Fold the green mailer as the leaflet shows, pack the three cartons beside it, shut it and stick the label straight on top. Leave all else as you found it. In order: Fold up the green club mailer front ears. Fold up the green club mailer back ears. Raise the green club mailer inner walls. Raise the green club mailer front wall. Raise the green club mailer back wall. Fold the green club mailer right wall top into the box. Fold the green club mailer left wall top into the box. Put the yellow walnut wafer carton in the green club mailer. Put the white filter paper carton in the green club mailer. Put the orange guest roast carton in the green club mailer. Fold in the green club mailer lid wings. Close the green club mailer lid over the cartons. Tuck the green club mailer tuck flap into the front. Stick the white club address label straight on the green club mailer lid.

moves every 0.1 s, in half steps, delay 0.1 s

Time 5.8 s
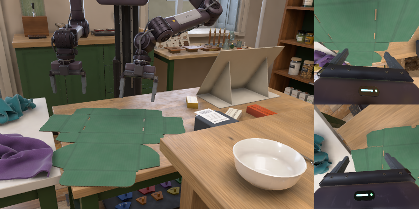C523 R414600510500600500600500502110e402544601 L487598490490593465599506488110e559517555

L575542613541488497500e533468506
L564528595533488496500e526474505
L548516570525490496500e517482505
L527508542516494499500e508490501
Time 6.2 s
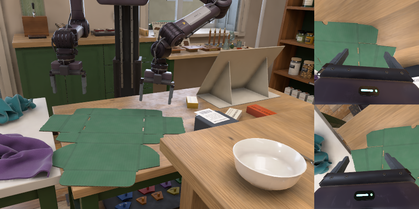C523 R414600510500600500600500502110e402544601 L504608514492599493600508499110e567510558

L511502518
hold
L498498502
hold
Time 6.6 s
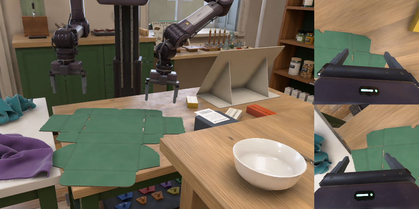C523 R414600510500600500600500502110e402544601 L508609520493600500600507502110e569508558

hold
hold
L499498504
L497498504
hold
